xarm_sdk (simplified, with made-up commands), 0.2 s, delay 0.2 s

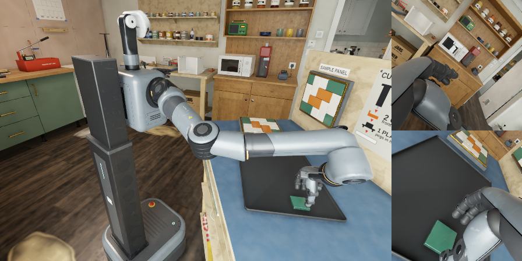R 161 -753 50, 2 0 -100, 85 52 1, 58, tips 17 9 124, 27 84 125, 6 84 125, -13 40 66. L 493 277 251, 67 -73 -15, -74 -67 -7, 96, tips 17 13 122, 29 -106 123, 6 -107 125, -18 -107 121. Base. Camera -432 -787 509, 68 58 -45, 66 -75 2
right.set_servo_cartesian([160.9, -752.8, 49.8, 179.3, 0.5, 121.5])
right.set_gripper_position(513)
right.move_thumb(17.0, 9.4, 123.8)
right.move_index(26.9, 83.9, 124.6)
right.move_middle(5.6, 83.7, 124.8)
right.move_ring(-13.1, 40.1, 66.2)
left.set_servo_cartesian([492.9, 276.8, 251.1, -156.5, -80.6, -71.1])
left.set_gripper_position(850)
left.move_thumb(16.8, 12.6, 122.0)
left.move_index(29.1, -106.0, 123.5)
left.move_middle(5.6, -106.9, 124.6)
left.move_ring(-18.0, -107.0, 121.0)
base.move(0.0, 0.0, 0.0)

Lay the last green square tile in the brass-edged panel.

right.set_servo_cartesian([159.8, -750.3, 31.9, 179.4, 0.5, 121.4])
right.set_gripper_position(514)
right.move_thumb(16.7, 8.9, 123.8)
right.move_index(27.3, 83.3, 124.6)
right.move_middle(5.6, 83.2, 124.8)
right.move_ring(-13.3, 40.4, 65.8)
left.set_servo_cartesian([493.1, 276.9, 251.0, -156.6, -80.6, -70.9])
